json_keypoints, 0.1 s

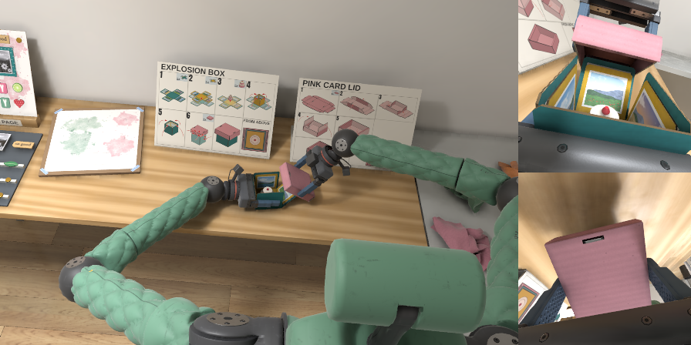R 804 61 84, -11 60 -79, -98 -18 0, 100. L 790 139 37, 17 -98 -14, -99 -17 0, 90. Base. Camera -249 225 1314, 66 -2 -75, 4 -100 6
{"right": {"points": [817.3, -11.2, 179.6, 863.5, 71.5, 84.4, 745.3, 50.4, 84.5]}, "left": {"points": [770.1, 256.4, 53.4, 735.6, 129.9, 37.2, 844.3, 148.4, 36.7]}, "base": [0.0, 0.0, 0.000]}

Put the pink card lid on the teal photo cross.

{"right": {"points": [812.0, 14.8, 185.2, 858.8, 91.8, 86.3, 742.7, 71.1, 85.6]}, "left": {"points": [770.0, 256.5, 53.6, 735.7, 130.1, 37.4, 844.1, 148.5, 37.0]}, "base": [0.0, -0.2, 0.000]}
